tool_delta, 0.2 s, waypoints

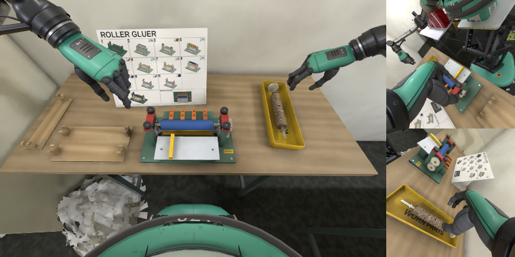R 378 341 399, 2 99 15, -99 0 12, 50, tips 15 14 124, 24 80 126, 6 80 125, -10 40 66, -21 39 60. L -191 263 256, 0 100 0, -92 0 39, 32, tips 15 -14 124, 15 -79 125, 6 -44 74, -10 -40 66, -21 -39 59. Base. Head 0 50. Camera 1298, 0 84 55, 100 0 0

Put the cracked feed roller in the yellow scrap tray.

R506499473500500500501t500500500i500500500m500500500r500500500l500500500 L500500500500500500499t500500500i500500500m500500499r500500500l500500500 B500500500
